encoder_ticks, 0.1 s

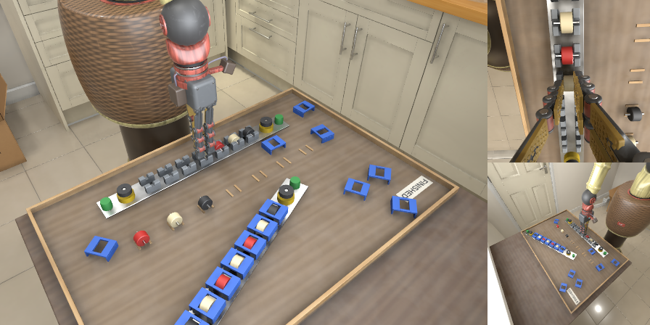R joints 26 17 47 97 1 19 77, 447 -198 58, 0 1 -100, 97 -24 0, 15. Torso joints 367. Base. Camera 940 -641 599, -48 57 -67, 78 63 -2
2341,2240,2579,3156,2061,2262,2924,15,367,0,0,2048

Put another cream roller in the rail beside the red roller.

2341,2240,2578,3156,2059,2264,2926,25,367,0,0,2048
